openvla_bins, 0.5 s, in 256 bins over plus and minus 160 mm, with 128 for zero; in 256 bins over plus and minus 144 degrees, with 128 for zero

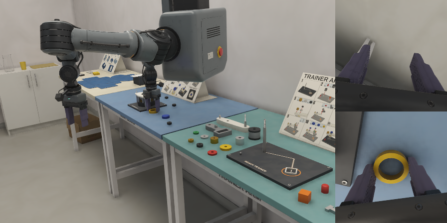R -86 -16 2026, 8 95 30, 86 9 -50, 54. L -369 44 1392, 7 95 30, -86 -9 50, 67. Base. Camera 601, -7 -95 -30

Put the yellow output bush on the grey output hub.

126 106 122 128 128 128 121 128 128 128 128 128 128 182 128 128 128
